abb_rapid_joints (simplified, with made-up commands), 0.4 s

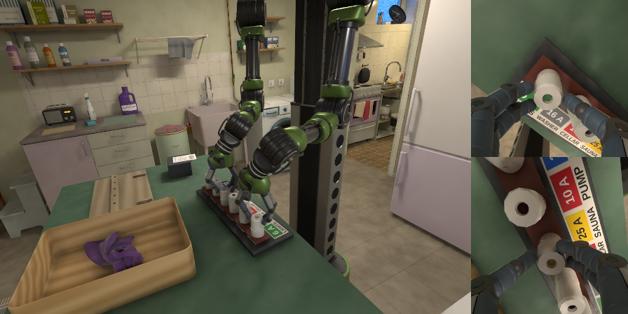R joints -40 9 84 -37 -79 -111, 480 29 93, -1 -1 -100, -90 44 0, 29, tips 0 -24 144, 12 16 145, -12 28 147. L joints 11 4 91 38 -84 106, 509 235 95, -1 0 -100, 45 -89 -1, 32, tips 0 25 144, 12 -27 147, -12 -23 146. Torso joints 817. Base. Camera 901 686 529, -55 -74 -38, -78 62 -7
T_ROB_R: MoveAbsJ [-40.2,9.4,83.8,-37.3,-78.5,-111.0], v10, fine, tool0;
T_ROB_R: g_MoveTo 28.8;
T_ROB_R: Set_thumb [0.0,-23.8,144.2];
T_ROB_R: Set_index [11.5,16.1,145.3];
T_ROB_R: Set_middle [-11.5,28.1,147.4];
T_ROB_L: MoveAbsJ [11.0,3.9,90.8,38.4,-84.2,105.6], v10, fine, tool0;
T_ROB_L: g_MoveTo 32.3;
T_ROB_L: Set_thumb [0.0,24.5,144.3];
T_ROB_L: Set_index [11.5,-27.2,146.9];
T_ROB_L: Set_middle [-11.5,-22.7,146.1];
Set_torso [817.3];
Set_base [0.0,0.0,0.0];

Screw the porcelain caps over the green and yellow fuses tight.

T_ROB_R: MoveAbsJ [-37.6,5.2,93.4,-30.2,-71.8,-129.8], v100, fine, tool0;
T_ROB_R: g_MoveTo 34.4;
T_ROB_R: Set_thumb [0.0,-26.1,144.0];
T_ROB_R: Set_index [11.5,22.0,145.0];
T_ROB_R: Set_middle [-11.5,29.5,147.4];
T_ROB_L: MoveAbsJ [7.7,0.1,99.1,32.5,-75.4,124.7], v100, fine, tool0;
T_ROB_L: g_MoveTo 35.1;
T_ROB_L: Set_thumb [0.0,25.6,144.2];
T_ROB_L: Set_index [11.5,-28.8,146.9];
T_ROB_L: Set_middle [-11.5,-24.3,145.7];
Set_base [0.4,0.2,0.0];
